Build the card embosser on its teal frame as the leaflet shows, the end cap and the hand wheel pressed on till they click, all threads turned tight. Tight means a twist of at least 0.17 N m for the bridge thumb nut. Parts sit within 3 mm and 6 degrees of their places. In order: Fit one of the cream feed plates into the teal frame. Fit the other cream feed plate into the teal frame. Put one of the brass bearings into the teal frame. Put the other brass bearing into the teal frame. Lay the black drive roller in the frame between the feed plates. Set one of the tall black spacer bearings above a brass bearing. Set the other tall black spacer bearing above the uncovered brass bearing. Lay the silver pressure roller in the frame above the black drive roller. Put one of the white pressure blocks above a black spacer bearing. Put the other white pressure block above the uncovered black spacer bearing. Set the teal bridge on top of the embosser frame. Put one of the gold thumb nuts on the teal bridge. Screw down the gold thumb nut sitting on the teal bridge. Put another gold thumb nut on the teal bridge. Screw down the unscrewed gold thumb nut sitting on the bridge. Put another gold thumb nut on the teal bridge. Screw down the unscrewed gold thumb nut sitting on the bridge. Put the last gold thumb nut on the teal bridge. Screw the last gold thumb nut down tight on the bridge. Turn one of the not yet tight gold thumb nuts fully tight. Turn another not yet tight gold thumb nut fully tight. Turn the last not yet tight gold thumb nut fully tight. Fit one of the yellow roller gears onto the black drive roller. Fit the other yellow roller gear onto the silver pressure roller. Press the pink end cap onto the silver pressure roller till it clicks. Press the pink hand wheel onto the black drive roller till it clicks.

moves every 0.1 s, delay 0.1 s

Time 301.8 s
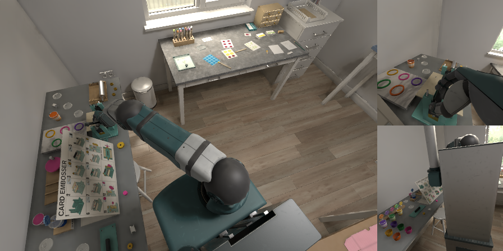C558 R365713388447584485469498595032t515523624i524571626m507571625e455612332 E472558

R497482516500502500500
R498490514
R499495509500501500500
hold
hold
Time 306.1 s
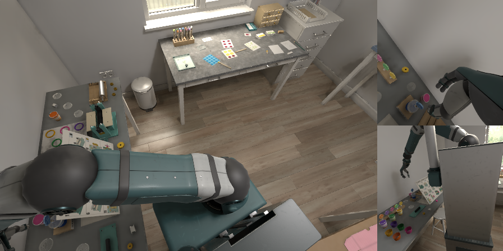C558 R357670251499598521410508457044t515518624i524577626m507576625e453566268 E472558

R524504450507480499500
R524511454506481499500
R517521469504487499500
R508526484502494500500
R503519494
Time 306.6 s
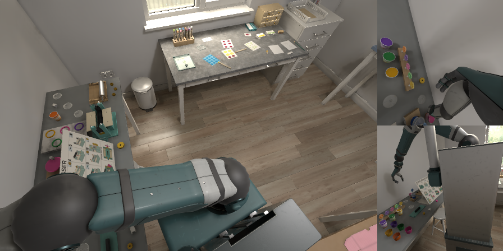C558 R368676228492595531430517431044t515518624i524577626m507576625e455567257 E472558

R501507499500500500500
hold
hold
hold
B503500499
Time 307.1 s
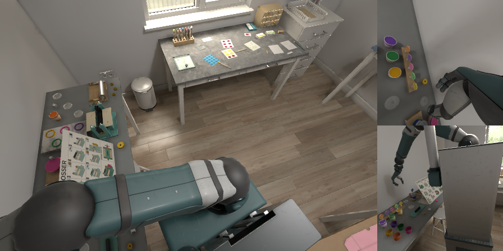C558 R368679227492595531431517430044t515518624i524577626m507576625e455568256 E472558

B508500497
B515500493
B521500488
B528499482
B533499478
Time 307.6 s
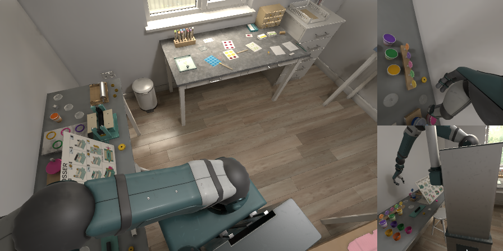C558 R368679227492595531431517430044t515518624i524577626m507576625e454568257 E472558

B539498476
R500500501 B544498475
B549498474
B554497474
B558497473
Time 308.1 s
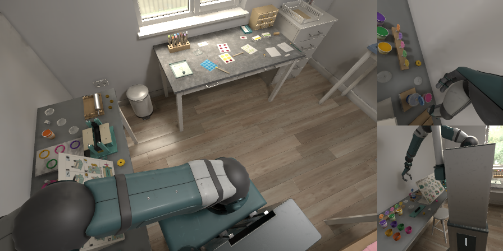C558 R368679227492595531431517430044t515518624i524577626m507576625e455568256 E472558

B562497473
B565497474
B569497473
B571497473
B573497473
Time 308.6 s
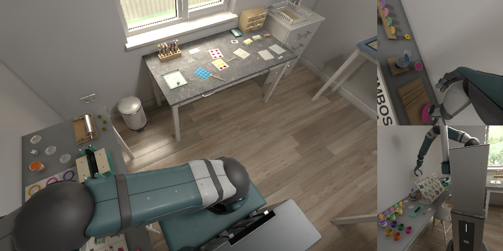C558 R368679227492595531431517430044t515518624i524577626m507576625e455568257 E472558

B574497473
B575497473
B576497473
B576497473
B575497474
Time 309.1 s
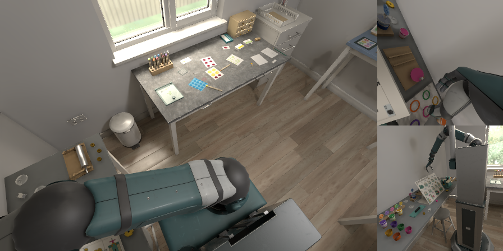C558 R368679227492595531431517430044t515518624i524577626m507576625e455568256 E472558

B573497474
B572497475
B569497476
B567498477
B563498478
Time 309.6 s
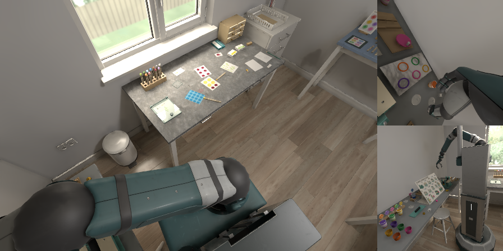C558 R368679227492595531431517430044t515518624i524577626m507576625e455568256 E472558

B560498479
B556498480
R501499499 B552499483
B546499485
B541499487
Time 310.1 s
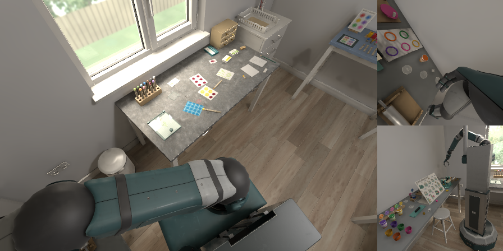C558 R368679226492595531431517430044t515518624i524577626m507576625e455568256 E472558

B536499489
B530499492
B524500494
R501500499 B519500496
B512500498
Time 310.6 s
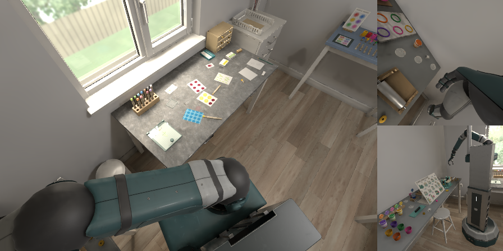C558 R368679226492595531431517430044t515518624i524577626m507576625e455568256 E472558

B506500498
hold
hold
hold
hold
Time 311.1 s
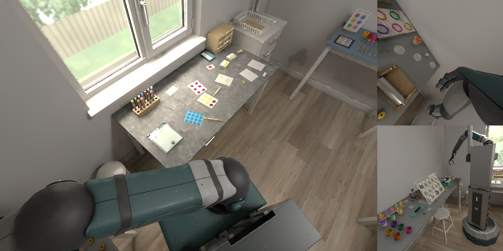C558 R368679227492595531431517430044t515518624i524577626m507576625e455568256 E472558

R504511499 B500500500
R510524498500499500500
R515538497
R517545496500499500500
R518548496500499500500
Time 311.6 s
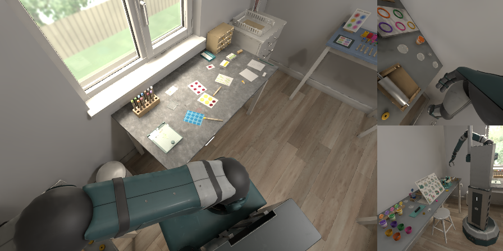C558 R371688226492595531431517429044t515518624i524577626m507576625e453572255 E472558

R518546496500499500500
R514534497
R509521499
R504510500500500500500
hold
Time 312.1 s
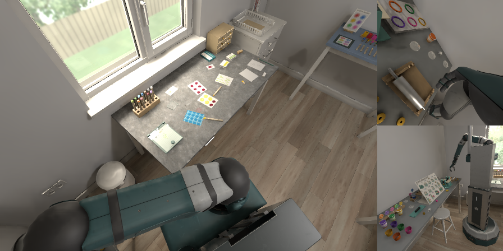C558 R379709225492595531432517428044t515518624i524577626m507576625e449583251 E472558

R501500499
hold
hold
hold
hold
R500509499
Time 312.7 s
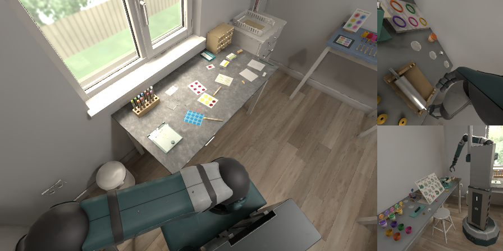C558 R379709224492595530433517428044t515518624i524577626m507576625e449583251 E472558

R501520497
R502533495
R502541494499499500500
R503544494
R503540494
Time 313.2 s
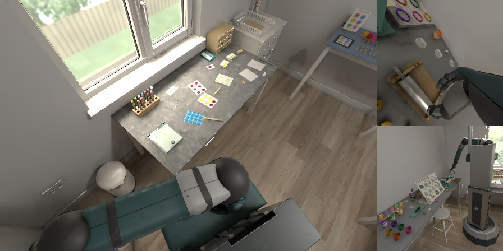C558 R380724222492595530433517428044t515518624i524577626m507576625e447593249 E472558

R502529496
R501517497
R501508499
hold
hold
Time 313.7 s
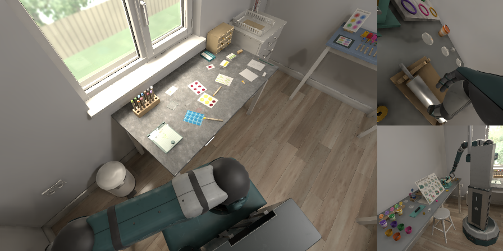C558 R381736221492595530433517428044t515518624i524577626m507576625e445605247 E472558

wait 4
R501505501
R502512501
R502516502
R502516502
R502513502
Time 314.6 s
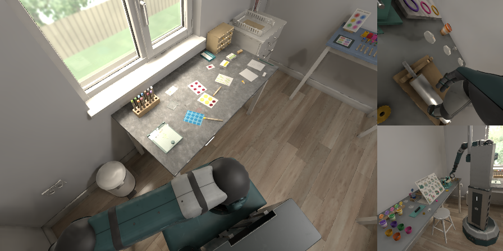C558 R381740221492595530433517428044t515518624i524577626m507576625e445609247 E472558

R502509502
R500504501
hold
hold
R501500500
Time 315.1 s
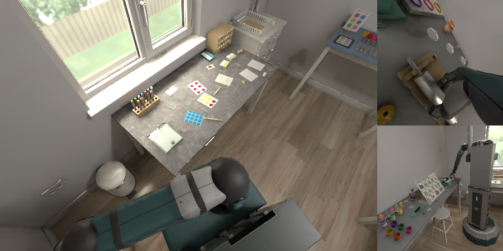C558 R382744222492595530433517428044t515518624i524577626m507576625e445613247 E472558

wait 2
Rt500505500i500494500m500495500
hold
Ri500494500m500495500
Rt500503500i500494500m500495500
Rt499503501i500499500m500494500
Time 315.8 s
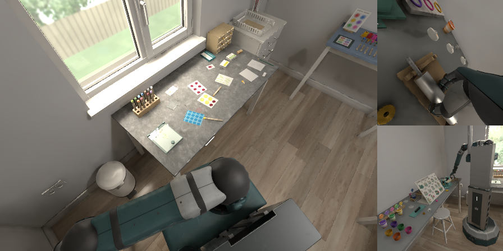C558 R382744222492595530433517428034t516522624i524571626m507572626e445613247 E472558

Rt500504499i499496499m500497499
Rt501519495i498490497m499491496
Rt503532489i498483495m499485493
Rt504535487i498481494m499483493
Rt504535487i498480494m499482493
Rt504535486
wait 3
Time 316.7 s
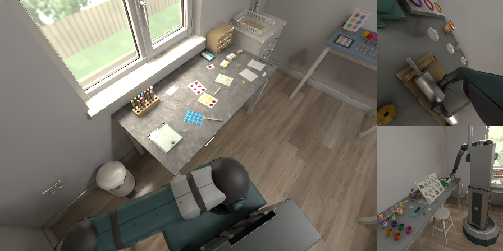C558 R382744222492595530433517428029t515525624i524569625m506570625e445613247 E472558

R500499500
R500498500
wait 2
R500485500
R500470500499501500500
R500456500
R501447502499503499500
R501445505497510495500
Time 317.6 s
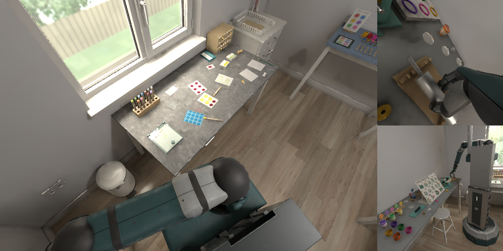C558 R382734221492595529432516428029t516525624i524569626m506570625e446603248 E472558

R501449509494519490500
R503464513492527486500
R503478515491533484500
R504488517492536484500
R504492517493536485500
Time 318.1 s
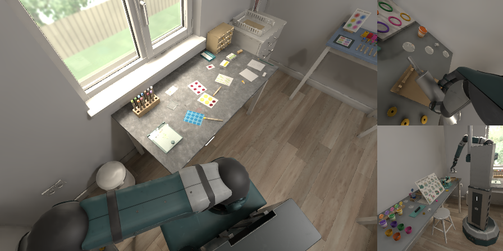C558 R384713226518597516414524455029t516525624i524569626m506570625e448585252 E472558

R505494517494537485500
R506495517495537485500
R507495517496537486500
R508495517498537487500
R509495516499538487500
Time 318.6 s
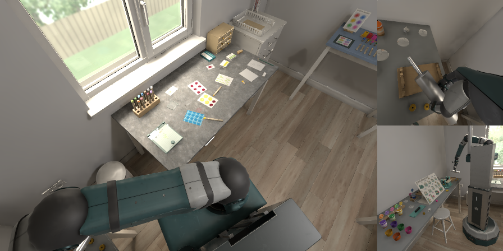C558 R388710233544588484412546513029t516525624i524569626m506570625e447584258 E472558

R509495516500538487500
R510494516502538488500
R510494515503538488500
R511494514505538488500t502534486i497479493
R511494514506537488500
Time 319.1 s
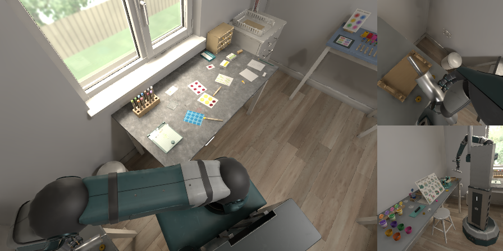C558 R394707241539578451459562567029t516525624i524569626m506570625e446582263 E472558

R512493513508537489500
R512493512510537489500
R513493511511537489500
R513493511513536489500
R512492511515535490500
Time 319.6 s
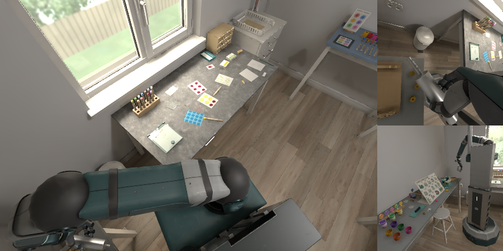C558 R399705247518582445525550583029t515525624i523569626m506570625e446582264 E472558

R512492510517535490500
R512493509518533490500
R511493507518529491500
R508495506514522494500
R506496504510515496500
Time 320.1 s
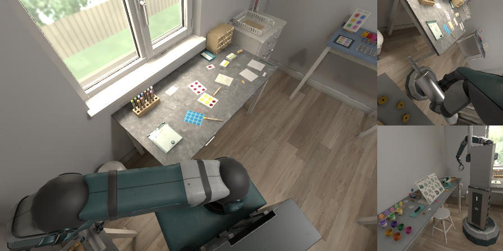C558 R405702253506594466575518563029t515525624i523569626m506570625e445585263 E472558

R503497502505507498500
R501498501
R500498501500500500500
hold
hold
R501499500 B493500504
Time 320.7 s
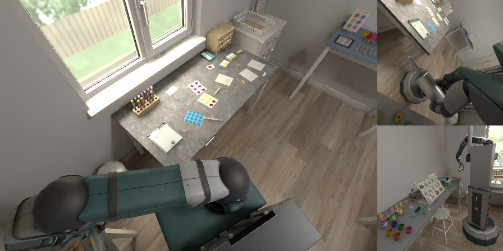C558 R405701254505596472581512557029t515525624i523569626m506570625e445585263 E472558

B482500510
B469500516
B457499522
B447499527
R501498498 B440498530
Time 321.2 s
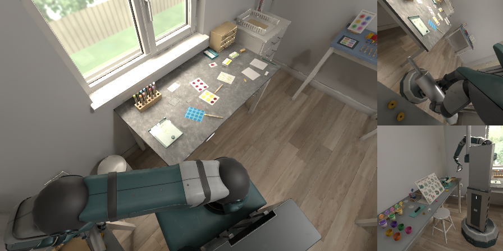C558 R406702253505596472581512557029t515525624i523569626m506570625e445585263 E472558

B436498531
B435498532
B436498530
B441498530
B448499526
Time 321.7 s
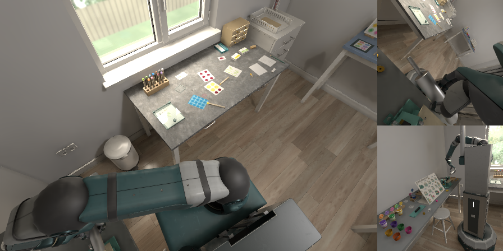C558 R405702253505596472581512557029t515525624i523569626m506570625e446586259 E472558

B458499520
B469500515
R500498504 B482500510
hold
hold
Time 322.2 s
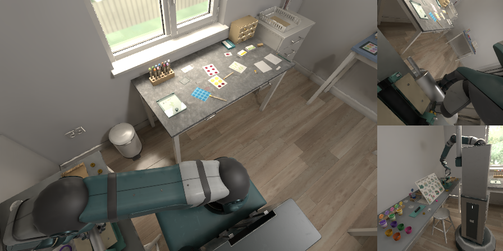C558 R405702254505596472581512557029t515525624i523569626m506570625e444585264 E472558

hold
hold
hold
hold
hold
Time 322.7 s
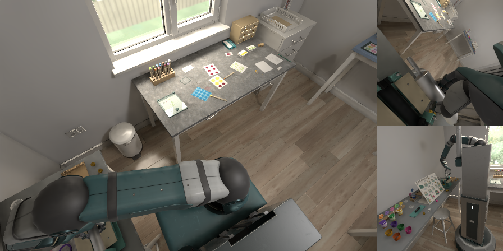C558 R406702254505596472581512557029t515525624i523569626m506570625e445585263 E472558

hold
hold
hold
R489503498500500498500
R478510496501500497500
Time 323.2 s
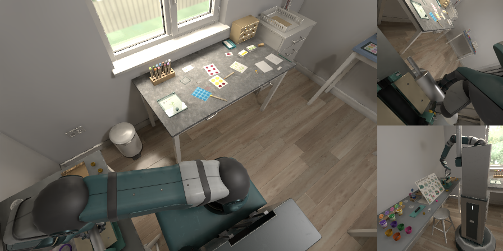C558 R406702254505596472581512557029t515525624i523569626m506570625e445585263 E472558

R473519495501501496500
R475524496501501497500
R485524498500500498500
R494521500
R499512501
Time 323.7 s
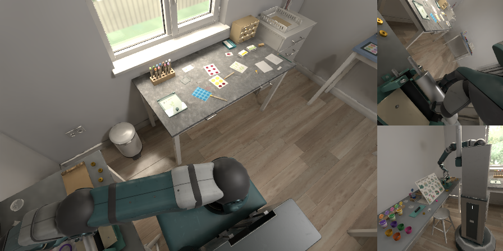C558 R395713251511596473582506557029t515525624i523569626m506570625e441613262 E472558

hold
R500498500t504534487
hold
hold
hold
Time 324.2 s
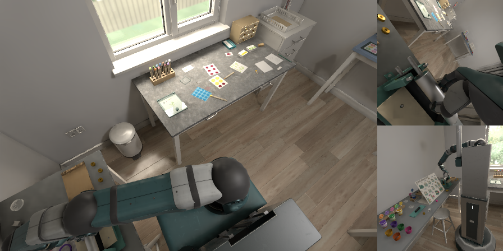C558 R394715251510596473582507557029t515525624i523569626m506570625e441614262 E472558

hold
R500499500
R500501500500500499500
R501503500
R501504500
R500504500
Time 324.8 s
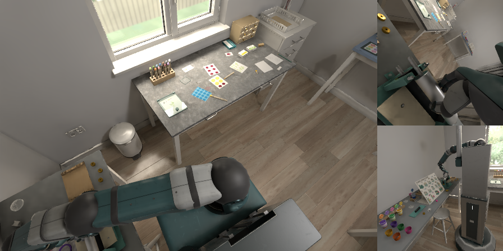C558 R394716251511596473582506557029t515525624i523569626m506570625e441616262 E472558

R500504500
R501505501
R501505501
R500504501
R500503500
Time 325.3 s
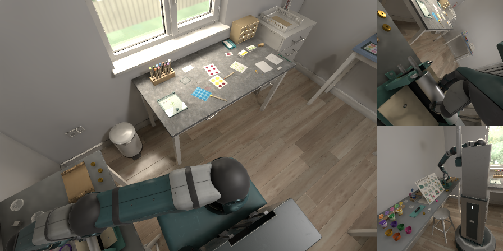C558 R394720251511596473582506557029t515525624i523569626m506570625e441619262 E472558

R501504500
hold
hold
hold
R500498501
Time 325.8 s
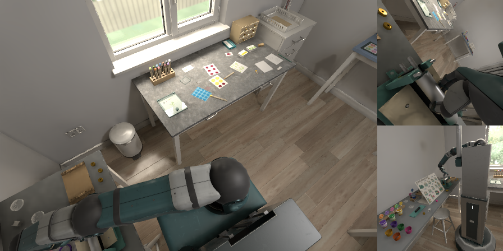C558 R394722251511596473582506557029t515525624i523569626m506570625e441622262 E472558

R500500500t502528490i498483495m500485495
Rt501511497i499493498m500494498
Rt500499500i500501500m500501500
Rt500497500i500503500m500503500
Rt500496500i500505500m500505500
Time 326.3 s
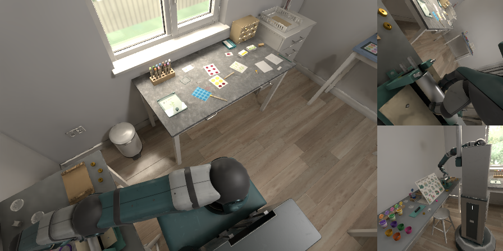C558 R394722251511596473582506557033t515523624i524571626m506571626e441622262 E472558

Rt500493500i500507500m500507500
Rt500495500i500504500m500504500
Ri500501500m500501500
Rt500500501m500499500
hold
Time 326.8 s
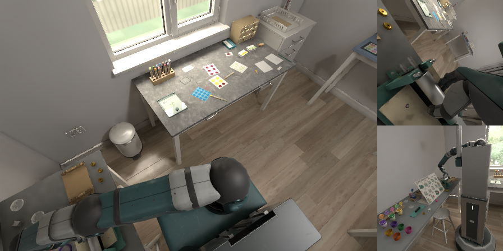C558 R394722251511596473582506557044t515517624i523576626m506577626e441622262 E472558

Rt500501500
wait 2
R500491500
R500481500
R500473500
R501470501
